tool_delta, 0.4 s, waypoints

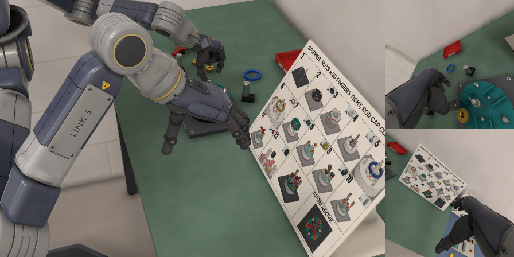R 5 538 619, 0 100 0, 96 0 28, 96, tips 15 -12 123, 21 106 124, 4 106 125, -13 107 122, -28 104 102. L 33 778 1176, 4 100 3, -76 5 -65, 23, tips 18 -22 124, 15 -76 126, 6 -43 74, -10 -40 66, -21 -39 59. Base. Camera 865, -1 64 77, 100 2 0

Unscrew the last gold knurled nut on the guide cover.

R500498499500500500500t500500500 L503534500501500498505t497504500m500500500r500500500l500500500 B500500500
